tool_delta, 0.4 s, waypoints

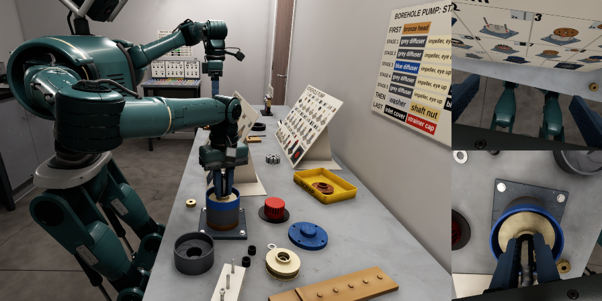R -2 351 608, -1 100 0, -92 -1 -39, 18. L -32 176 952, 0 100 0, 1 0 -100, 110. Base. Camera 457, 1 37 93, 100 -1 0

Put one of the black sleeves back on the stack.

R500501500499500502515 L500500500 B500500500
